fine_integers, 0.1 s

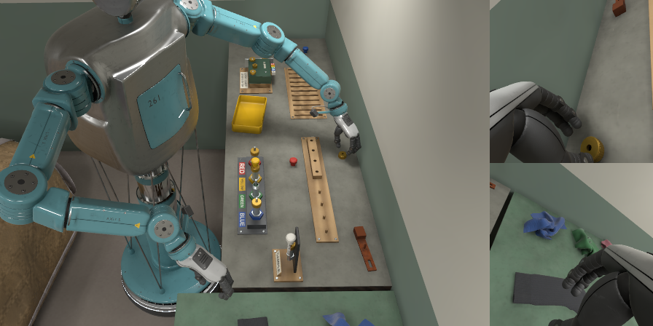R 509 -360 202, 0 0 -100, 100 0 0, 42, tips 15 18 124, 24 75 126, 7 76 125. L 571 418 46, 0 0 -100, -97 26 0, 33, tips 15 -23 124, 24 -70 126, 7 -71 125. Base. Camera 843 -773 1139, -36 61 -71, 87 50 -1
50873,-35976,20207,-22234,-22161,24,4208,1468,1836,12410,2414,7519,12551,655,7568,12494,57067,41783,4614,-19133,24905,-33,3291,1499,-2267,12432,2377,-7043,12555,657,-7074,12508,0,0,0

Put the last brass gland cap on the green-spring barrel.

50867,-35972,20214,-22235,-22160,24,4222,1482,1845,12412,2411,7517,12548,658,7561,12498,57051,41786,4204,-19100,24917,-4,3341,1485,-2281,12431,2333,-7069,12552,655,-7100,12503,-3,-2,-2
